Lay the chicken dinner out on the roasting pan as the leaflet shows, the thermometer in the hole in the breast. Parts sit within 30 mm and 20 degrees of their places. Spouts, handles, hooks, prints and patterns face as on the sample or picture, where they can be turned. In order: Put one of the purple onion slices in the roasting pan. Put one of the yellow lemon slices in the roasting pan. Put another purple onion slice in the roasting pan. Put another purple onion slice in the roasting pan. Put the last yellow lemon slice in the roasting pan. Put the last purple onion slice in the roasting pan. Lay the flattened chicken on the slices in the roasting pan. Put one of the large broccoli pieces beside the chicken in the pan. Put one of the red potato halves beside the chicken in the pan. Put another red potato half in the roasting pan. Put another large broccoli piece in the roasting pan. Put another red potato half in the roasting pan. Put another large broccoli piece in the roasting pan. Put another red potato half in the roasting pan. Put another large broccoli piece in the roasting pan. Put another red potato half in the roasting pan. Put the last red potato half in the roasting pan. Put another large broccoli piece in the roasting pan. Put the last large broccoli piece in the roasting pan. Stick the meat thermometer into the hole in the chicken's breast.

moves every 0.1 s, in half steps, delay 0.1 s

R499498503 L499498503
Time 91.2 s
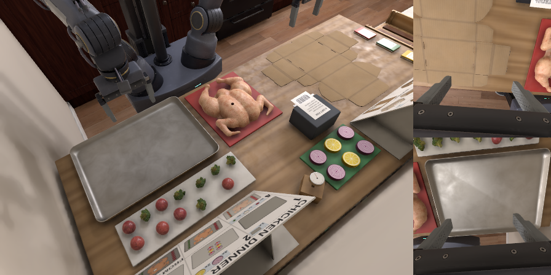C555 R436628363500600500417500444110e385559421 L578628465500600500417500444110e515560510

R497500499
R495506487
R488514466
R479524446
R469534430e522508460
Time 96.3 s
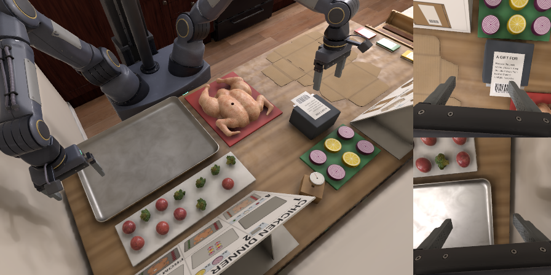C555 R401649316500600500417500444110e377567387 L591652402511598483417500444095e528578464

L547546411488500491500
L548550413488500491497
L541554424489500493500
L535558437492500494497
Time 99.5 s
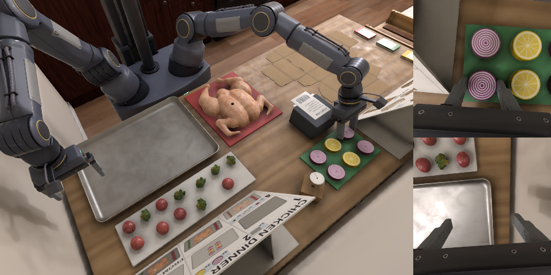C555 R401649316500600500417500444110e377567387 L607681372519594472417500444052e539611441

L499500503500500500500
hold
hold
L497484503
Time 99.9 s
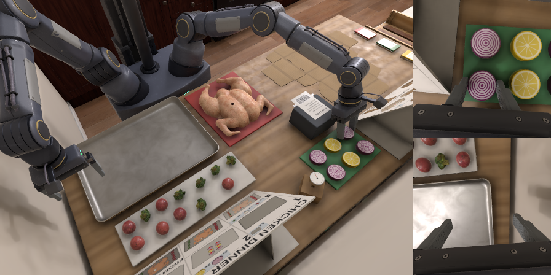C555 R401649316500600500417500444110e377567387 L607681372519594472417500444051e539611441

L497466503
L490436501
L477414502
L457408504
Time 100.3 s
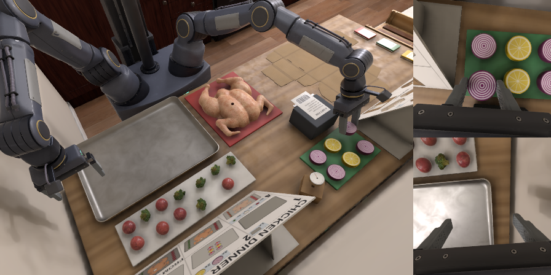C555 R401649316500600500417500444110e377567387 L606672372519594472417500444051e538607442

L439418507
L417440506
L402462505
L394482505
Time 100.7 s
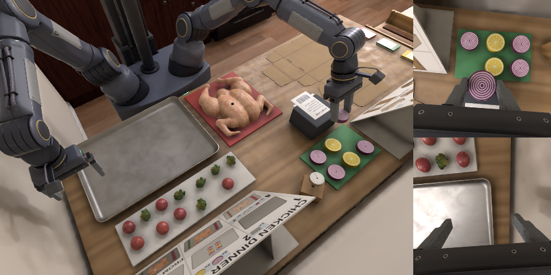C555 R401649316500600500417500444110e377567387 L591656373519594472417500444051e530590447

L394498507
L394508507
L394510507
L392512506
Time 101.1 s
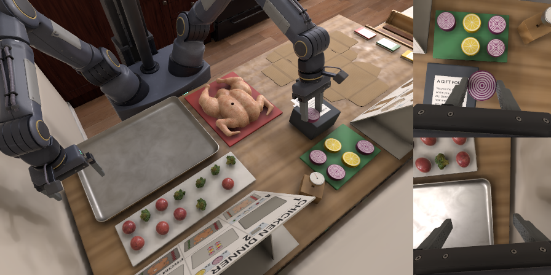C555 R401649316500600500417500444110e377567387 L568656374519594472417500444051e519576453

L393512508
L394512507
L393512508
L396512506
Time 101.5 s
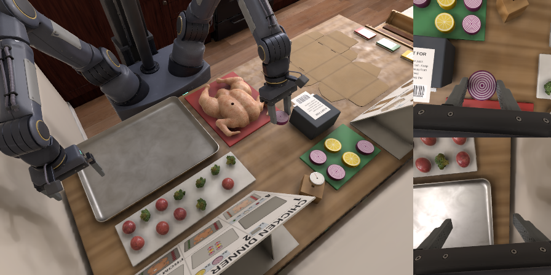C555 R401649316500600500417500444110e377567387 L544659375519594472417500444051e509568456

L396512506500502500500
L394514505
L392512506
L394512507
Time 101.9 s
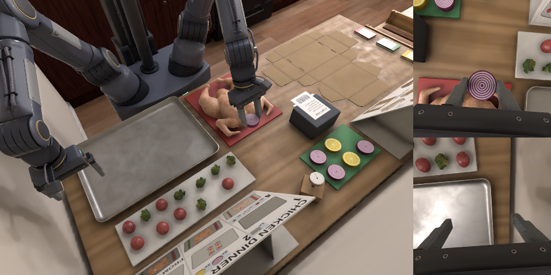C555 R401649316500600500417500444110e377567387 L521662376519594472417500444051e500564457

L396512506
L394512507
L394512507
L394512507
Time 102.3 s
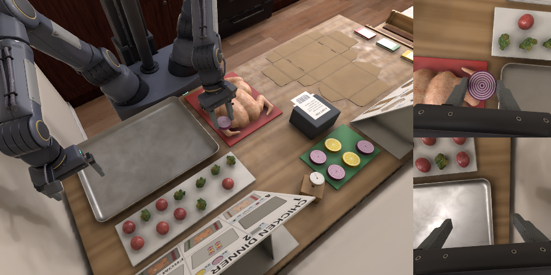C555 R401649316500600500417500444110e377567387 L498665377519594472417500444051e489562455

L393514508
L393514508
L394512507
L394512507
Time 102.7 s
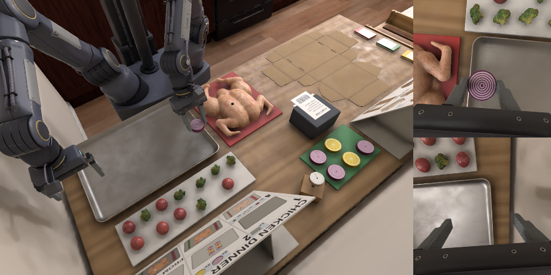C555 R401650316500600500417500444110e377567387 L475668378520594472417500444051e477561453

L396512506
L394514507
L396516506
L394520507
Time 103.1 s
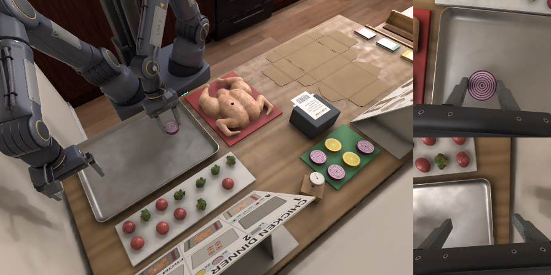C555 R401650316500600500417500444110e377567387 L452672379519594472417500444051e463563450

L401526507
L415532506
L436536505
L461530505
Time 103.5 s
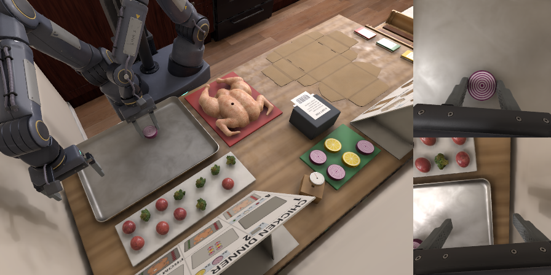C555 R401650316500600500417500444110e377567387 L432678379520594472417501444051e448568447

L484520503500500500512
L499508503
hold
L501498502
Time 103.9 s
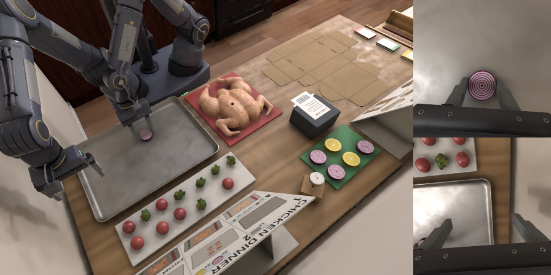C555 R401650316500600500417500444110e377567387 L428682380520594472417501444051e443571445

hold
hold
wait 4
L502498506
hold
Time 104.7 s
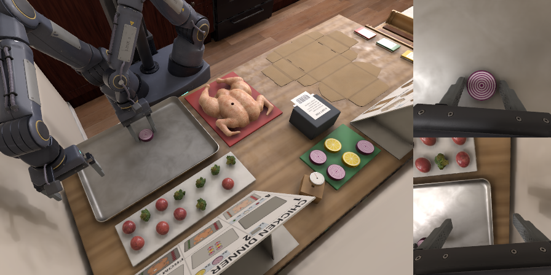C555 R401650316500600500417500444110e377567387 L428682380520594472417501444063e443571445

hold
L501498502
hold
L503496501
L509486501e519492500
L520472502
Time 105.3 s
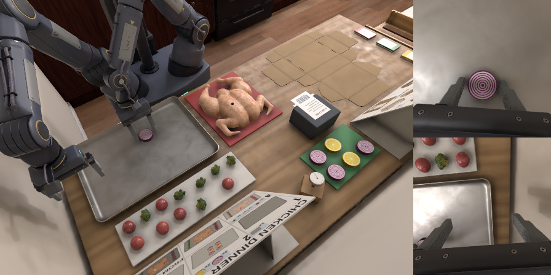C555 R401650316500600500417500444110e377567387 L429681380520594472417501444063e444571445

L550466497
L580464491500500500504
L600468489
L604476489
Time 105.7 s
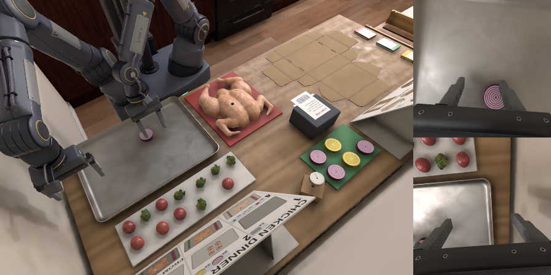C555 R401650316500600500417500444110e377567387 L442674378519594472417500444063e453567447

L606484488
L609486490
L612488488
L609488490
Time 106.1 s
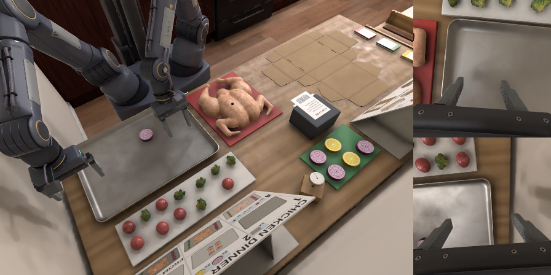C555 R401650316500600500417500444110e377567387 L465671375519594472417500444067e468564448

L609488490
L608488488
L610488487498500501500
L609488490
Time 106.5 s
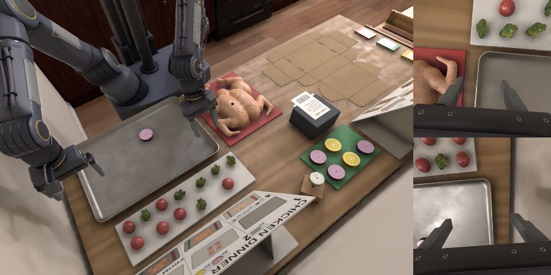C555 R401650316500600500417500444110e377567387 L489669372519594472417500444067e482563449

L606488488
L611488489
L608488488
L609488490
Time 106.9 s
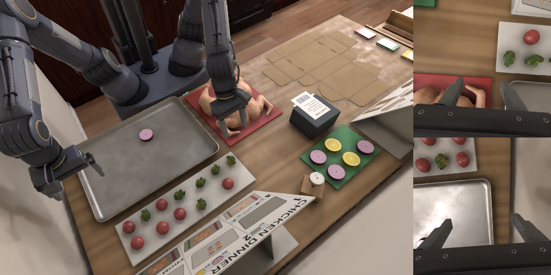C555 R401650316500600500417500444110e377567387 L513666369519594472417500444067e494565450

L606488488
L611488489
L609488490
L606488488
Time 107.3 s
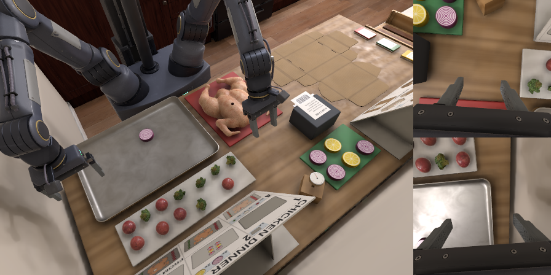C555 R401649316500600500417500444110e377567387 L537664367519594472417500444067e506570450

L610488487
L608490488
L608490488
L609492490
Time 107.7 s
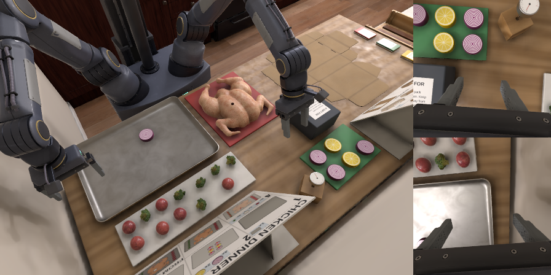C555 R401649316500600500417500444110e377567387 L561662363519594472417500444067e516577447

L611502489
L606512488
L592534489
L575550491499500498500
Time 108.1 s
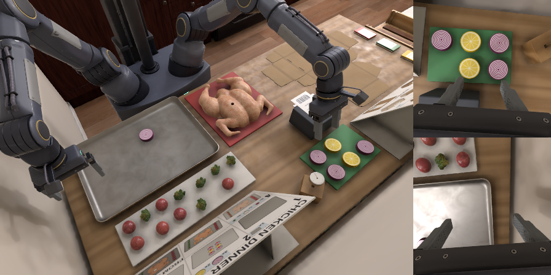C555 R401649316500600500417500444110e377567387 L584664361519594472417500444067e527591441

L545548495
L519536500
L503516501
L499504503
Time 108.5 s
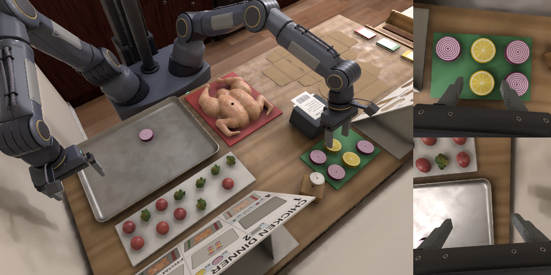C555 R401649316500600500417500444110e377567387 L593673360519594472417500444067e532604436

hold
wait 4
L496498501
hold
hold
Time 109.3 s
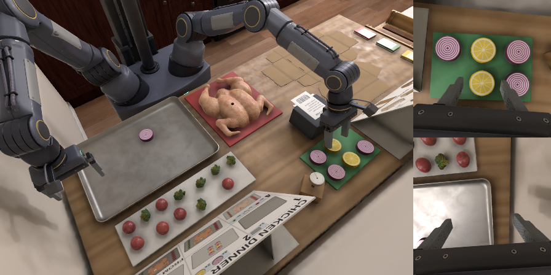C555 R401649316500600500417500444110e377567387 L592674360519594472417500444067e532604436

hold
L501512502
L501526502
L499532504
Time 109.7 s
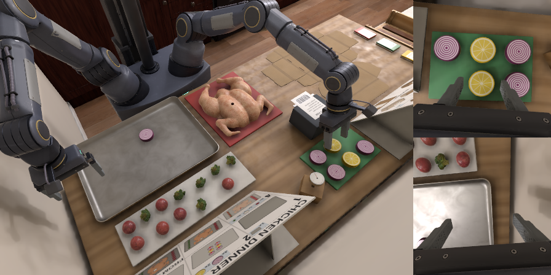C555 R401649316500600500417500444110e377567387 L592675360519594472417500444067e533604436

L499528503
L499518503
L501508502
hold
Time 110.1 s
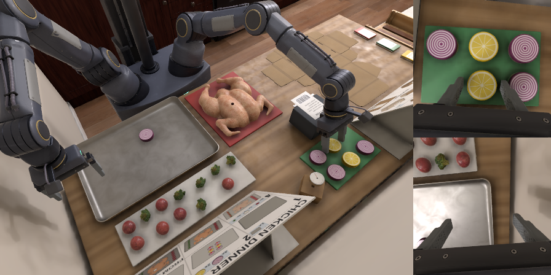C555 R401649316500600500417500444110e377567387 L592681360519594472417500444067e533606436

L499500503
L499498503500500500494
L499498503
hold
hold
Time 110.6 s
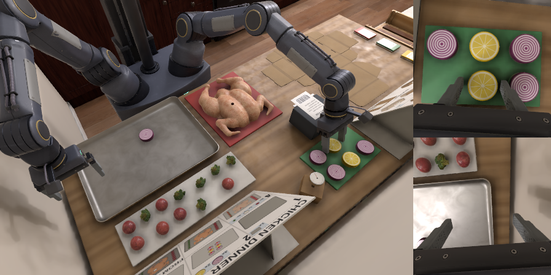C555 R401649316500600500417500444110e377567387 L593681360519594472417500444067e533607436

L498498501500500500494
hold
L499500503500500500494
hold
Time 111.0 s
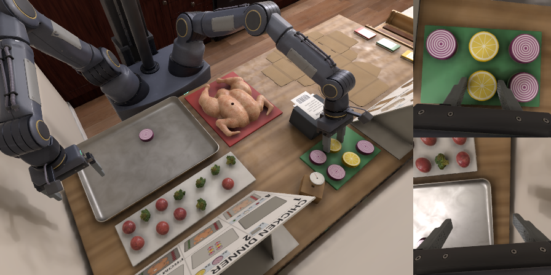C555 R401649316500600500417500444110e377567387 L592681360519594472417500444055e533607436

hold
hold
L499484503500500500497
L494464502
L483436500
